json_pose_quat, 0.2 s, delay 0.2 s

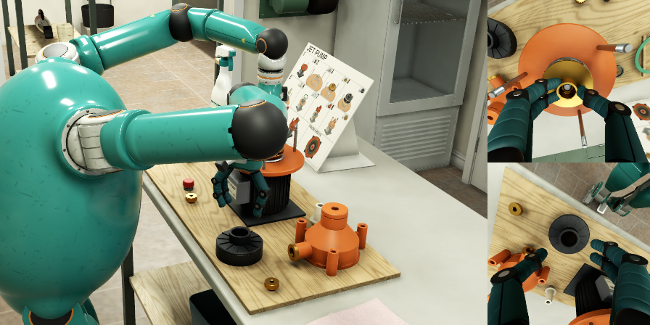R 315 -219 137, 0 0 -100, -52 85 0, 66, tips 0 -42 146, 12 41 147, -12 41 147. L 462 -40 196, 0 0 -100, 38 93 0, 21, tips 0 19 144, 12 -19 146, -12 -19 146. Base. Camera -228 -1359 813, 39 82 -42, 91 -42 4
{"right": {"position": [0.315, -0.219, 0.137], "rotation": [0.002, 0.272, -0.962, 0.001], "gripper": 0.066, "thumb": [0.000, -0.042, 0.146], "index": [0.012, 0.041, 0.147], "middle": [-0.012, 0.041, 0.147]}, "left": {"position": [0.462, -0.040, 0.196], "rotation": [0.000, -0.193, -0.981, -0.002], "gripper": 0.021, "thumb": [0.000, 0.019, 0.144], "index": [0.012, -0.019, 0.146], "middle": [-0.012, -0.019, 0.146]}, "base": [0.000, 0.000, 0.000]}

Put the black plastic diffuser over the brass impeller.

{"right": {"gripper": 0.065, "thumb": [0.000, -0.041, 0.146]}, "left": {"position": [0.462, -0.042, 0.197], "rotation": [0.000, -0.594, -0.804, -0.001], "gripper": 0.006, "thumb": [0.000, -0.012, 0.128], "index": [0.012, 0.006, 0.136], "middle": [-0.012, 0.004, 0.136]}}
